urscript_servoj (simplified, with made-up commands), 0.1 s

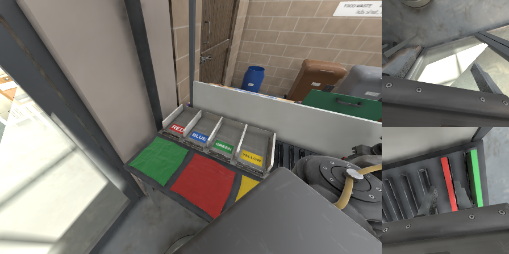R joints 83 118 -115 54 -47 20 -83, -7 -909 88, 15 -25 -96, -87 -49 -1, 34. L joints -9 129 18 129 -67 33 146, 355 436 335, 0 0 -100, 0 100 0, 110. Torso joints 799. Base. Head -32 43. Camera 120 -43 644, 62 -38 -68, -52 -85 0
right: servoj([1.4406, 2.0535, -2.0033, 0.9482, -0.8267, 0.3470, -1.4454])
right: rq_move(177)
left: servoj([-0.1571, 2.2555, 0.3174, 2.2560, -1.1725, 0.5716, 2.5431])
left: rq_move(0)
set_torso([0.799])
set_base([0.000, 0.000, 0.0000])
set_head([-0.5512, 0.7492])

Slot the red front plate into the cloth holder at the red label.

right: servoj([1.5651, 2.0159, -2.1816, 0.8629, -0.7557, 0.3717, -1.4497])
left: servoj([-0.1567, 2.2550, 0.3162, 2.2552, -1.1732, 0.5711, 2.5413])
set_base([0.000, 0.000, -0.0001])
set_head([-0.5494, 0.7491])
